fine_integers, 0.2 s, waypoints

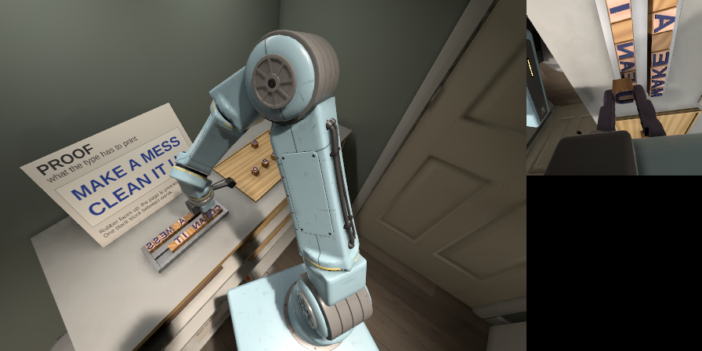R 384 216 87, -1 0 -100, 87 50 -1, 25. Head -18 49. Camera 14 160 645, 63 -21 -75, -31 -95 0
38353,21597,8745,-15660,-27169,39,2479,-3195,8512

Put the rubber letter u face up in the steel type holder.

35670,27236,8533,-15643,-27155,19,0,-3193,8512
